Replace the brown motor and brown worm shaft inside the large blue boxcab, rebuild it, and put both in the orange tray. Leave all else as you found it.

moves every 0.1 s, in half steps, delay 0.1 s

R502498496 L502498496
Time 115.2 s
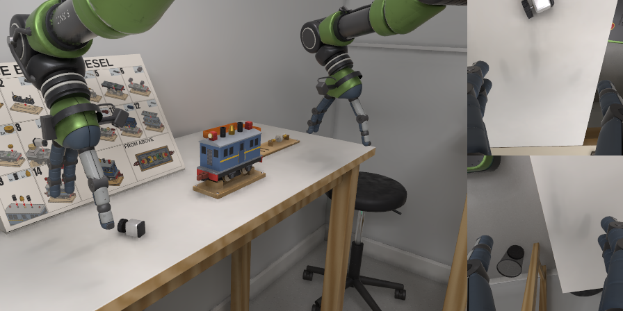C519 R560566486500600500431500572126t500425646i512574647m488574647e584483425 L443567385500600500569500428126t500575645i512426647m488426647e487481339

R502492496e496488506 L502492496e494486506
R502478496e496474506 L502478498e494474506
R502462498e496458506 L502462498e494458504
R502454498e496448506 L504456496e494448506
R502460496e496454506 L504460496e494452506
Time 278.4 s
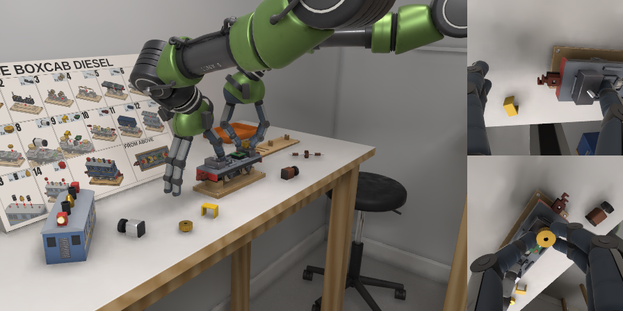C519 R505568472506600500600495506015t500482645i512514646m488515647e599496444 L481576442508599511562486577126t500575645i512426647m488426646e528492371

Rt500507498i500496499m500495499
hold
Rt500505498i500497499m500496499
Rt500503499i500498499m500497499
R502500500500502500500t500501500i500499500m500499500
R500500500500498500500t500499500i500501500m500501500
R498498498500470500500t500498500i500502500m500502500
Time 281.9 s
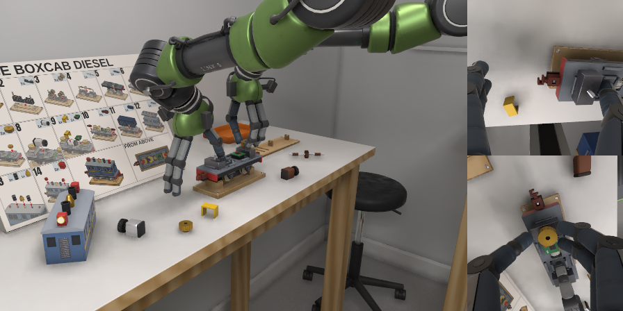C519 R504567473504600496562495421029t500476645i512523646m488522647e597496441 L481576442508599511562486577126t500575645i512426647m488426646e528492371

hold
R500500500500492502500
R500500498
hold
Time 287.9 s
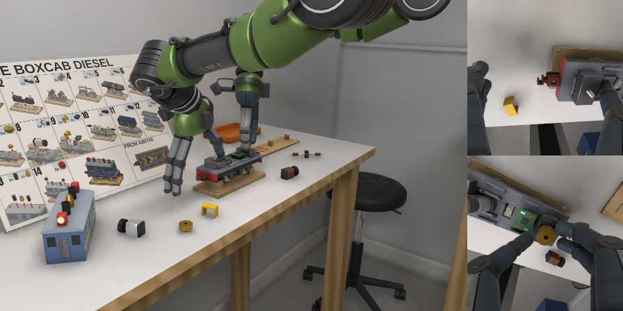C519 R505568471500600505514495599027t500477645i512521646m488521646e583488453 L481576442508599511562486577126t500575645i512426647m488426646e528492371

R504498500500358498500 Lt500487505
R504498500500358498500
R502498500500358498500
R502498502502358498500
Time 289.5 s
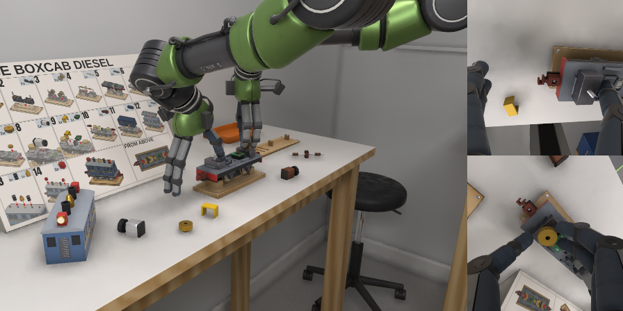C519 R505567473502600495534495406028t500477645i512522646m488523646e592494441 L481576442508599511562486577126t500575645i512425647m488426646e528492371

R502500496500398502500
R502500498502436502500
R502500498500470502500
R502500500
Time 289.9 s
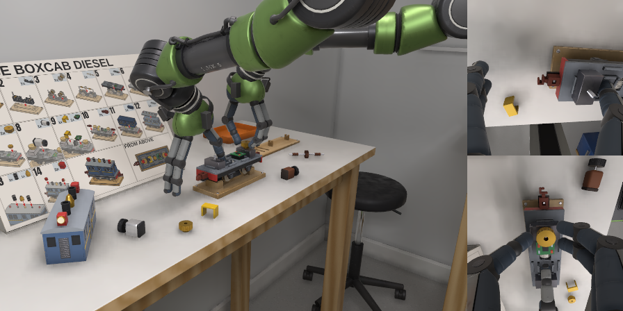C519 R505568472504600498584496446028t500477645i512522646m488523646e599497441 L481576442508599511562486577126t500575646i512425647m488426646e528492371

R500500500
hold
Rt500503500i500497500m500497500
Rt500504500i500496500m500496500
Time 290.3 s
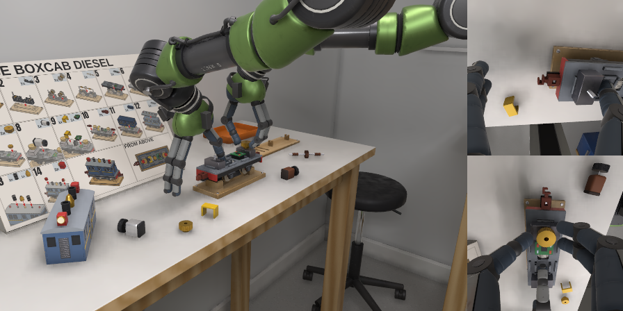C519 R505568472503600498586496449028t500477645i512522646m488522646e600497442 L481576442508599511562486577126t500575646i512426647m488426646e528492371

hold
Rt500504500i500496500m500496500
Rt500499500i500501500m500501500
Rt500509497i500494498m500494498
Rt500519492i500485495m500485495
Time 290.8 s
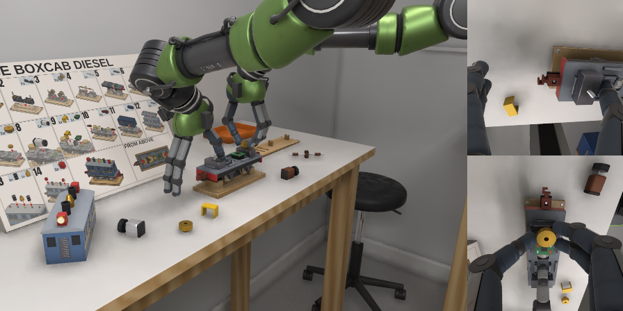C519 R505568472503600498586496449020t500481645i512518646m488518646e600497442 L481576442508599511562486577126t500575646i512426647m488426646e528492371

Rt500529485i500477490m500477490
R502500500500504500500t500527485i500479491m500478491
R502498500500530500500t500525487i500482493m500480492
R500498500500564500500t500522489i500485494m500481492
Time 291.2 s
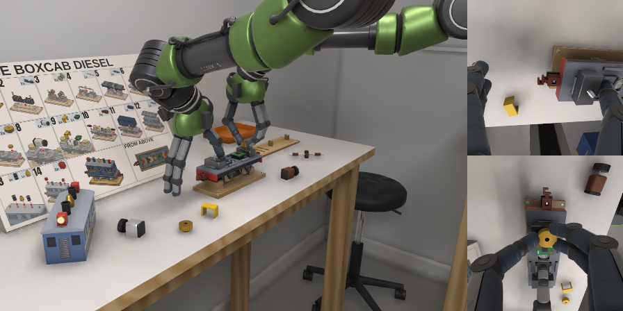C519 R505568473503600498586496449012t500485643i512513645m488516645e600497442 L481576442508599511562486577126t500575646i512425647m488426646e528492371

R502498502500600500500t500521491i500487495m500482493
R502498502500624500500t500519491i500488495m500483493
R504498500502638500500t500518492m500484494
R504498500502642500500t500517492i500489495
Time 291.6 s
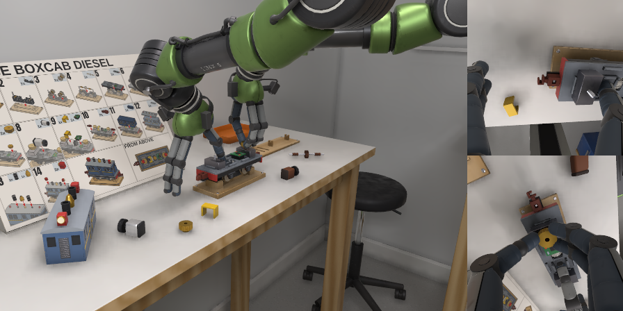C519 R505568473502600495558495419012t500485644i512513645m488516645e595495441 L481576442508599511562486577126t500575646i512426647m488426646e528492371

R504498500502642500500t500516493i500490496m500485494
R504498500500642500500
R504498500500642498500t500515494i500490496m500486495
R504498500500642498500
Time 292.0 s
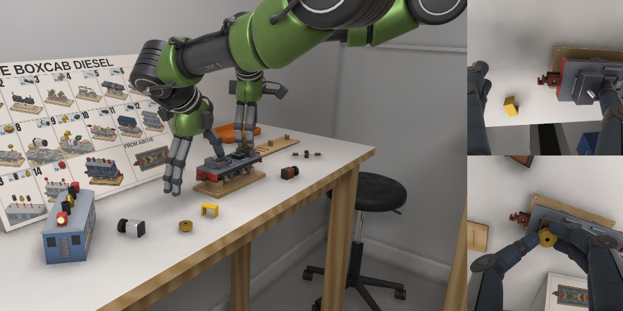C519 R506568472498600495475495403012t500485644i512513645m488516646e583490443 L481576442508599511562486577126t500575645i512426647m488426646e528492371

R504498498500642498500
R504498498500642498500
R502498498498642500500
R502498500498644500500t500513494i500490496
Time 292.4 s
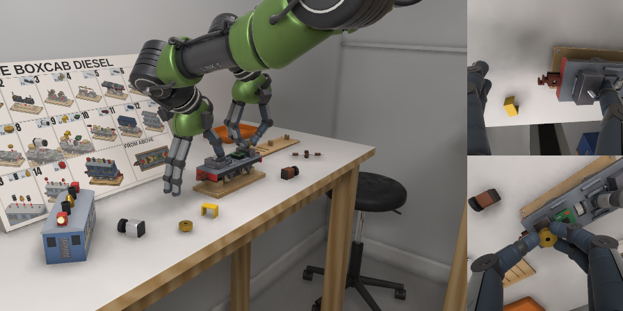C519 R506568472495600499406495467013t500485644i512514645m488517646e571482447 L481576442508599511562486577126t500575645i512426647m488426646e528492371

R502498498498644500500
R502498500498644500500t500513495
R502498500496642500500
R502498500496644502500 Lt500485504
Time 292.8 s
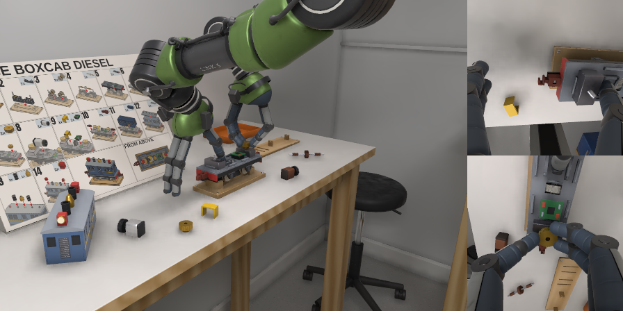C519 R505568471496600504414495552013t500485644i512514645m488517646e569480453 L481576442508599511562486577126t500576645i512425647m488426646e528492371

R502498500498644502500
R502500500498644502500
R502500500498644502500t500513495i500491497m500488496 Lt500485505
R500500502498644502500
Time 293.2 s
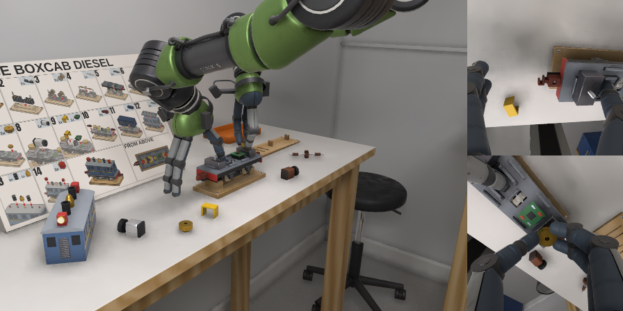C519 R505568471500600506485494599013t500485644i512514645m488516646e579486453 L481576442508599511563486577126t500575645i512426647m488426646e528492371

R500498502498644502500t500512495i500492497m500489496
R498498502498644504500i500493498m500490496 Lt500485506
R498500502500644504500t500511496i500494498
R500500502500642504500t500511496i500495498m500491496
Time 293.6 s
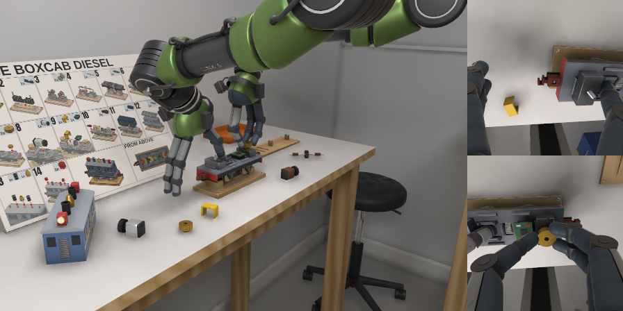C519 R505568472505600504566494575013t500484644i512513645m488516646e591493449 L481576442508599511563486577126t500575645i512426647m488426646e528492371

R502500502500626504500t500510496
R504500502500604506500
R502500500502566504500 Lt500486505
Rt500513495i500495498
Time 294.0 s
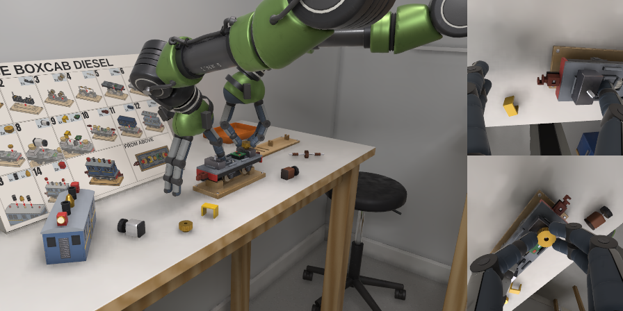C519 R505568472505600499600495506014t500483645i512513645m488515646e599496444 L481576442508599511562486577126t500575646i512425647m488426646e528492371

R502500498t500514494i500494498m500490496
hold
Rt500514494i500493498m500489496
Rt500511496i500495498m500492497
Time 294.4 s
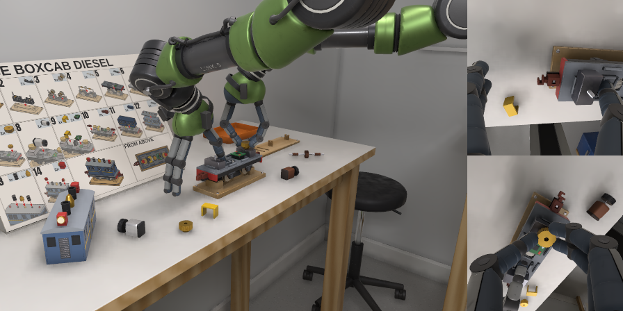C519 R505568472505600500600495492013t500484644i512513645m488515645e600497443 L481576442508599511562486577126t500575646i512426647m488426646e528492371

R502500498500502502500t500504499i500498499m500497499
R502500498500500502500t500499500i500501500m500501500
R500498496500470500500t500498500i500502500m500502500
R498498496500434500500t500497500i500504500m500503500
R498498496500396500500t500497500i500504500m500504500 Lt500487504
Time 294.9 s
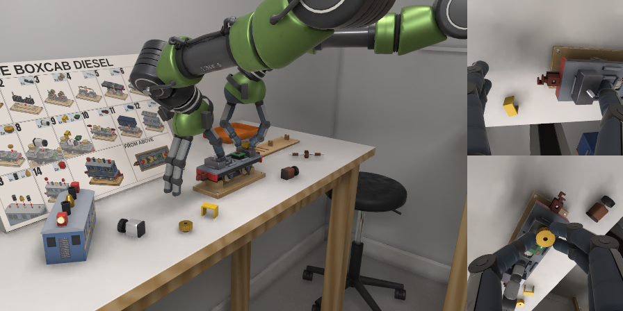C519 R505568472505600500600495496017t500481645i512514645m488516646e600497443 L481576442508599511562486577126t500575646i512425647m488426646e528492371

R500498496500374502500m500503500
R500498496500362502500
R502498496498360502500i500503500m500502500
R502498498498358500500t500499501i500504501m500502501
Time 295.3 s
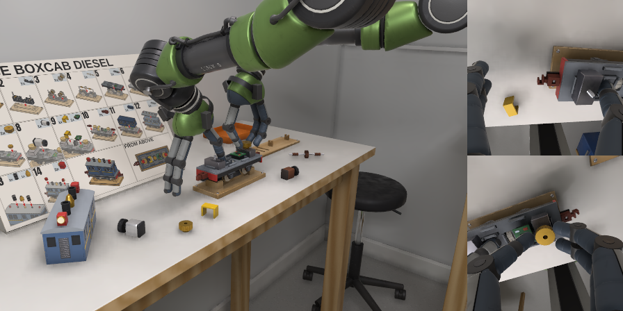C519 R505568471503600504571495570023t500478645i512518645m488520646e595494447 L481576442508599511562486577126t500575645i512425647m488426646e528492371

R504498498498358500500
R504498500500358500500t500498501i500503501m500502501
R504498500500358498500t500499500
R504498500500358498500
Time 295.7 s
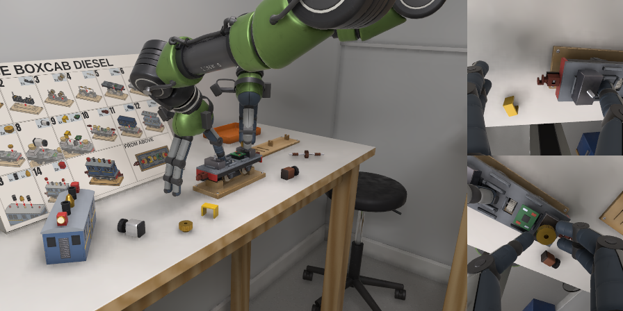C519 R505568471499600505503495600027t500477646i512521646m488522646e583488453 L481576442508599511562486577126t500575645i512426647m488426646e528492371

R504498500500358498500
R504498500500358498500
R502498500500358498500
R502498502500358498500 Lt500487505
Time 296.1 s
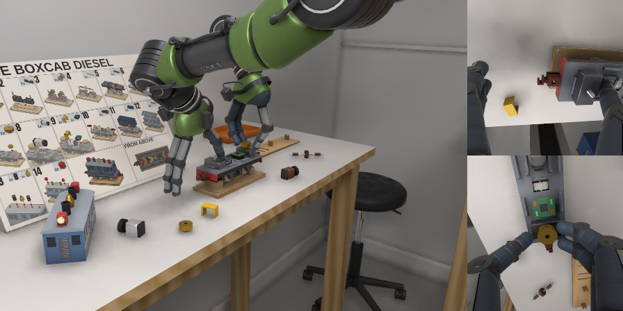C519 R506568472495600503418495557028t500477645i512522646m488522647e571481454 L481576442508599511562486577126t500575645i512426647m488426646e528492371

R502498502502358498500
R502498502502358500500
R500498502502358500500 Lt500487505
R500500502502358500500
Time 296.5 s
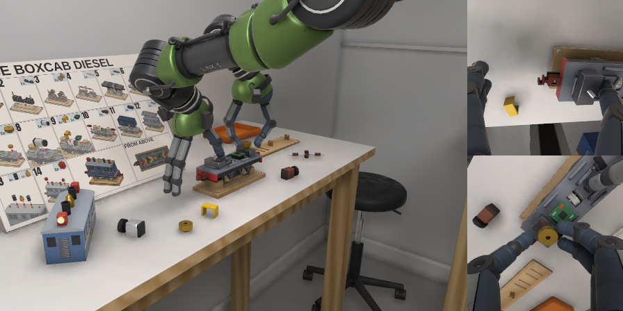C519 R506568472495600499401495484028t500477645i512522646m488522647e570481449 L481576442508599511562486577126t500575646i512426647m488426646e528492371

R500500502502358498500
R500500502502358498500
R498498502502358500500
R498498502502360500500
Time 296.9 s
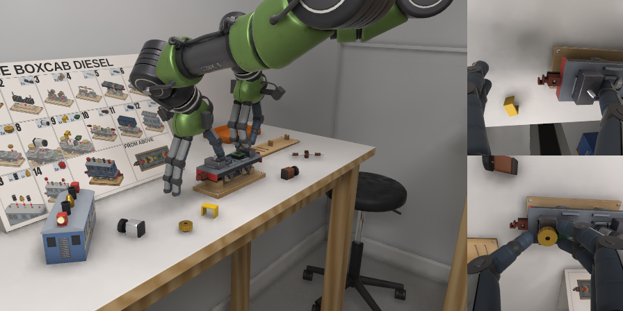C519 R505568473498600495459495409028t500477645i512522646m488522647e580488443 L481576442508599511562486577126t500575646i512426647m488426646e528492371

R498500500502360502500
R498500500500358502500
R498500500500360502500
R498500498502376502500 Lt500486504
